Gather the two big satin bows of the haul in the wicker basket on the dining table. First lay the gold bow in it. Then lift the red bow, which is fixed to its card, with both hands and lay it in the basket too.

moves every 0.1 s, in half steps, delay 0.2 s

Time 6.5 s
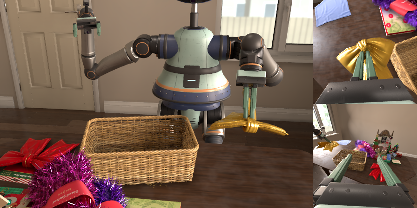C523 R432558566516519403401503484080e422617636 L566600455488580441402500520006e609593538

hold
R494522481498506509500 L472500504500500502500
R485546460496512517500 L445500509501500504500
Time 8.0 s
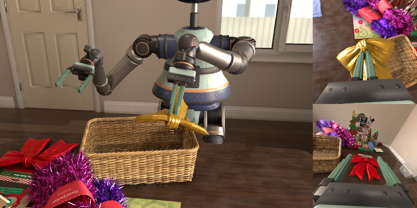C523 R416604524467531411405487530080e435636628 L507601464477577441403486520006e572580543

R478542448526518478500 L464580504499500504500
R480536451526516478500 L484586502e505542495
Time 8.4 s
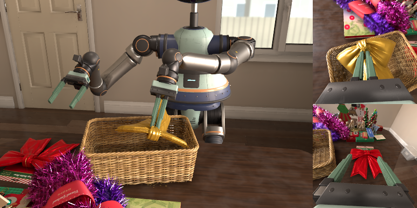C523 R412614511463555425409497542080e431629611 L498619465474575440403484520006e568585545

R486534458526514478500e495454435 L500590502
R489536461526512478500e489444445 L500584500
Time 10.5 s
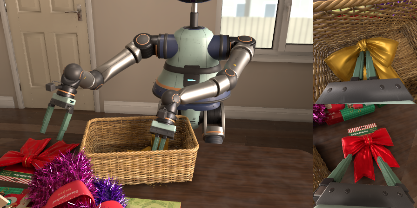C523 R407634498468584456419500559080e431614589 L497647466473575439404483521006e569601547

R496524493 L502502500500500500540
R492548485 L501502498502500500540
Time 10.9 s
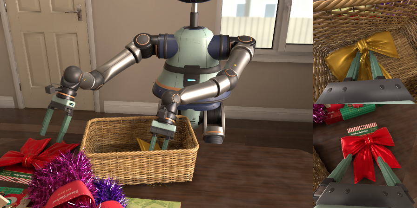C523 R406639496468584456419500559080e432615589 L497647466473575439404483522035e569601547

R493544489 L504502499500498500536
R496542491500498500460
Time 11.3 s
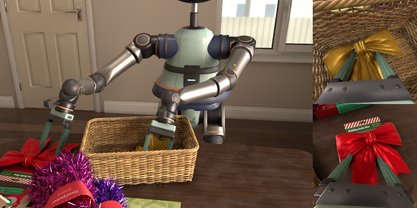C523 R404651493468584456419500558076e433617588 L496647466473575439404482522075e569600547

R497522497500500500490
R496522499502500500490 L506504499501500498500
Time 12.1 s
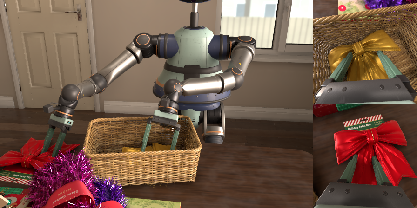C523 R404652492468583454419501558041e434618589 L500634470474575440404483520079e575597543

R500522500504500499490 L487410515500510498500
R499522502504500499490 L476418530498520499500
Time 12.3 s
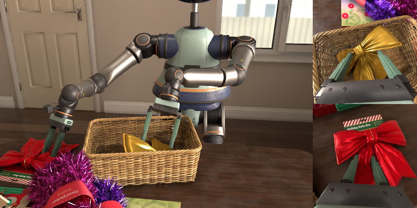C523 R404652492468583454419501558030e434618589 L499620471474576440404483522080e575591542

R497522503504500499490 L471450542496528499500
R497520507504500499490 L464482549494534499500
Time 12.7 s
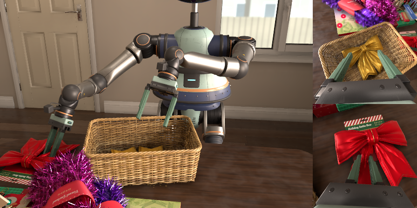C523 R404652492468583454419501558021e434618589 L494611479463574444409485540080e578587541

R517502566506482499491 L462504558494536499500
R526500578502478500492 L464504558494534499500
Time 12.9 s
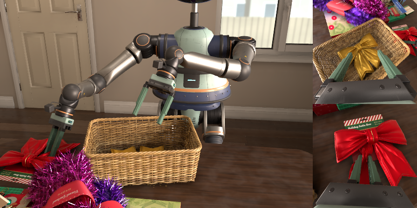C523 R405652497470583454417500555016e431619593 L489611485456573448416486552080e580589541

R532500585502476500493 L467506559496534499500
R535500586501474498493 L465506560496536499500
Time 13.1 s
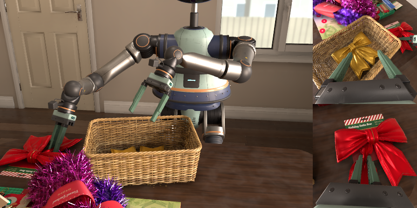C523 R407652505473583452412500548013e427620603 L486611491450572452423488563080e581591540

R538502584501474498494 L466504557494536499500
R540502585502472500500 L465504562494536499500
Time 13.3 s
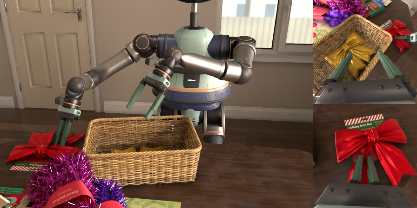C523 R411651514478583449408500540012e422618614 L482612498444571458432490573080e581592540

R544504576502474500500 L468506557496534501500
R551504568503474497500e496480571 L470506554496532501500
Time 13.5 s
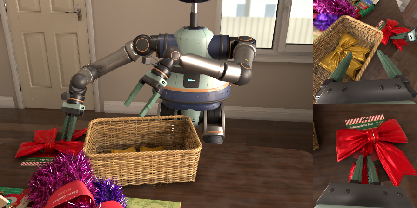C523 R414651523483583447405500531012e419612625 L478612505439570464443492582080e581593541

R556514563505476497500e513516556 L470504554496532499500
R558516556505478497500e516524550 L466506557494534499500
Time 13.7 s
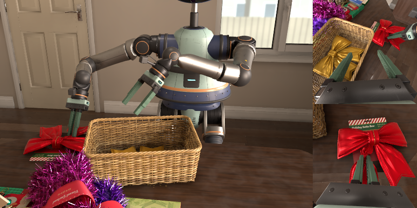C523 R419650530487583445402499521008e418609633 L475613511434570471454494588080e580594541

R569516548505480497500e514518536 L466514557494536499500
R576516536505482497500 L465526560496536499500
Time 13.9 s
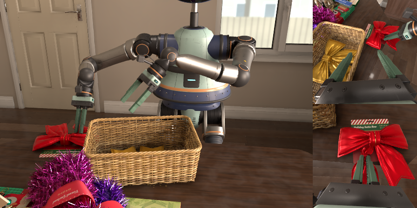C523 R425650536492582444401499514008e420611639 L471613517432569477465496594080e578595542

R577512523503486497500 L468550548496528499500
R575508515503492497500 L472576531498518500500
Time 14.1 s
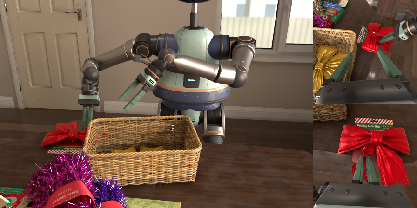C523 R434652540496583445400499506007e421613642 L466617525429569487481499598080e576596543

R568504511504494499500 L481578515500510500500e490546517
R557502507 L487566505
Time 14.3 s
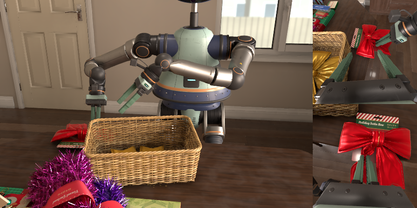C523 R442652542498584445400500503007e421614642 L463627527429569491487499599080e575601544

R538502505500496498500 L494540499
R517500502500498498500 L500514498
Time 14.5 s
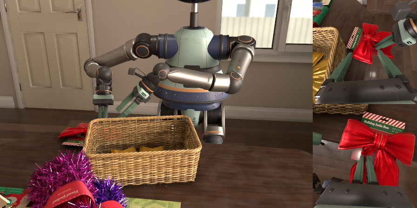C523 R448652542498584446400500502007e421613640 L462633528429570492488499599080e573605546

L502504500
hold
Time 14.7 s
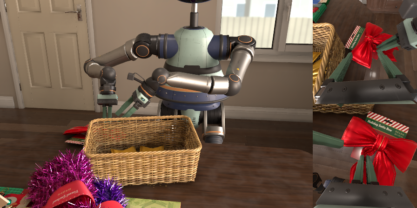C523 R449652543499584445400500502007e421614640 L462634528429570491488500599080e573606546

hold
hold
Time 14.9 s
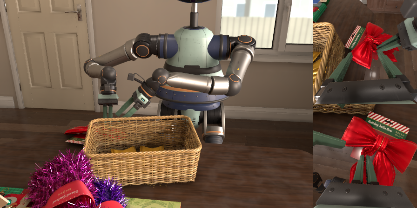C523 R449652543499584446400500502007e421614639 L462634528429570491487500599080e573606546

hold
hold
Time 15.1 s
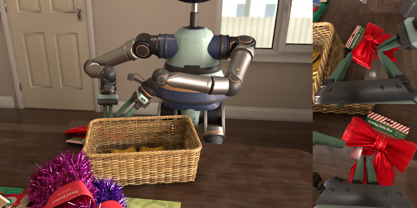C523 R449652543499584446400500502007e421614639 L462634528429570491487499599080e574606546

hold
Re508518500
Re522544499
R500500498e530558497
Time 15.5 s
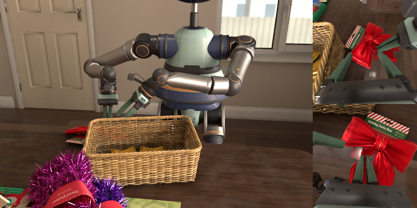C523 R449652543499584446400500502007e421615640 L462634528429570491487499599080e574606546

Re536560494
Re539558491
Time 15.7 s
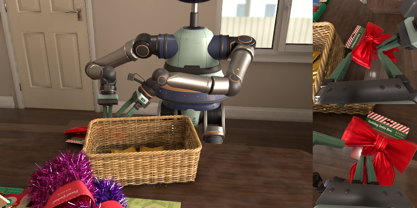C523 R449652543499584446400500502007e425622639 L462634528429570491487499599080e574606546

Re542556488
R501500498e539548489
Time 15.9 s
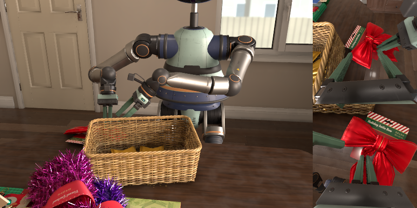C523 R449652543500584446400501502007e429628639 L462634528429570491487499599080e574606546

Re522528491
hold
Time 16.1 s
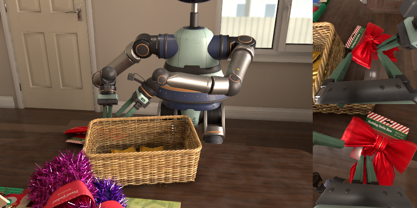C523 R449652543500584446400501502007e433633637 L462634528429570491487499599080e574606546

hold
hold
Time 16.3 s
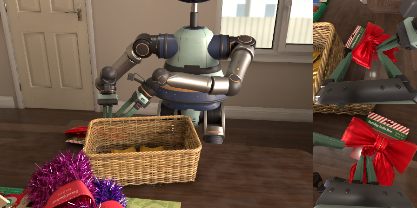C523 R449652542500584446400501502007e434635637 L462634528429570491487499599080e573606546

hold
hold
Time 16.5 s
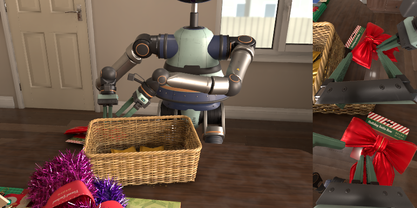C523 R449652542499584446400500502007e434635637 L462634528429570491487499599080e574606546

L498504499
R500500500 L482522494499502504500
R500498500 L467542489498502509500
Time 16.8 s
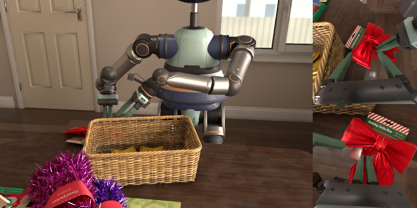C523 R449652542499584446400500502007e434634637 L462634528429570491487500599080e573606546

R500496500 L464550486498502509500
R500494500 L466550487500502508500
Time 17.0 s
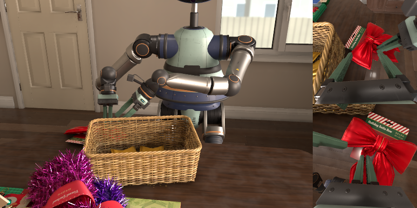C523 R449652543499584446400500502007e434634637 L458639526427567492488500599080e571608548

R500494500 L473546492
R500496500 L481542496499500502460
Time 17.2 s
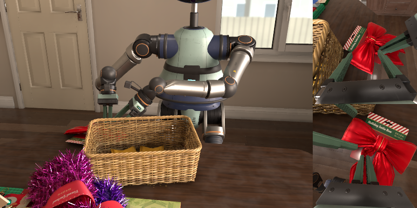C523 R449652543499584446400500502007e434634636 L455643525425566492489500599080e568610551

L484540500499500502460
L487538499500500500460
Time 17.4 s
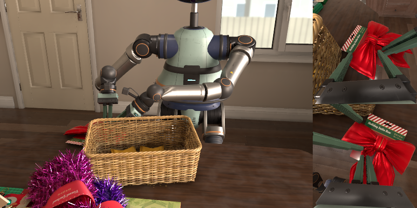C523 R449651543499584446400500502007e434634636 L453648524424565492489500599080e565612553

L492530502501500498490
L497526507503500497490
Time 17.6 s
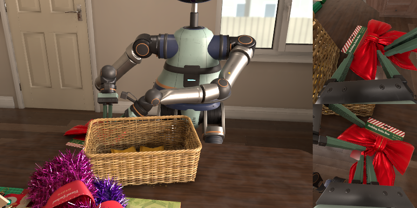C523 R449651543499584446400500502006e434634636 L451651523423563491489501599060e563612555

L502524508505500497490
L504524507507500494490
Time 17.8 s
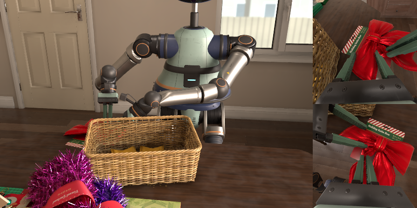C523 R449651543499584446400500502006e434634636 L450651523423563490489502599060e563612555

L502524510507500494490
L502524510507502494490
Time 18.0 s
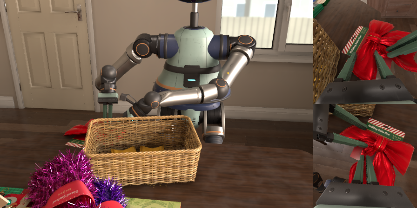C523 R449651543499584446400500502006e434634636 L450651523422562490489503599050e563612555

L504526507507502494490
L505526505507500494490
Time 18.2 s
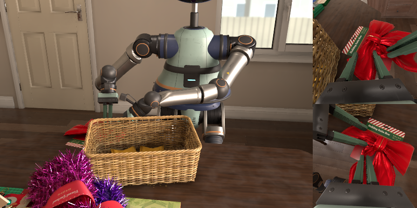C523 R449651543499584446400500502006e434634636 L450651523422562490489503599042e563612555

L505528505507500494490
L505528505506500492490
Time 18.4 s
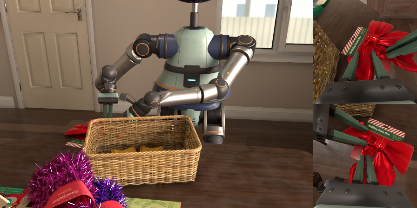C523 R449651543499584446400500502006e434634636 L450651523422562490489503599034e563613555

L505528505506500492490
R498498500 L506526507507500494490
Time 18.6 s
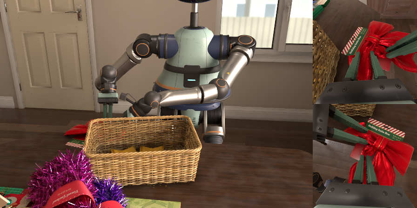C523 R449651543499584446400500502006e434634636 L450651523422562490489503599027e563612555

R500486508500498500500 L508512517508496492490
R502472516500496500500 L512494526508492492490
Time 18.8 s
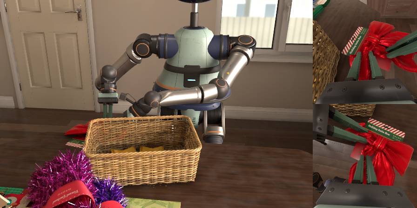C523 R449651543499584446400500502006e434634636 L450650523422562490489503599020e563613555

R502454524502496500500 L514472534506490492492
R503440530504496499500 L516446535504488493493
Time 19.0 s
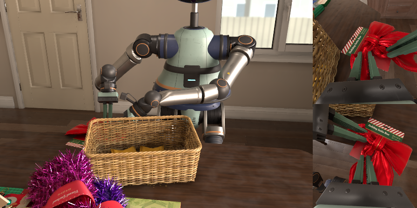C523 R449648544500584445400500500006e433633637 L451649525424563488486501599014e565612553

R504430526e469466483 L517426527503490495495
R505424519502500500500e453438482 L517416521501492496495
